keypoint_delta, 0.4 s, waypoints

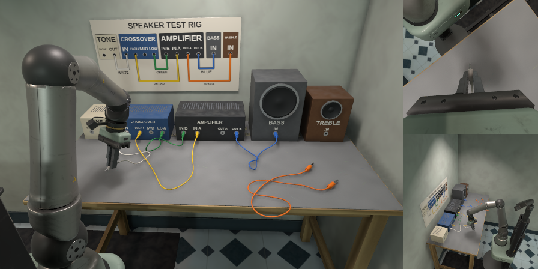R -327 553 782, -20 94 -28, -81 1 59, 10. Base. Camera 1431, -1 49 87, 100 3 0

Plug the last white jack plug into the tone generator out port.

R475500545451500540488499542 B500500500
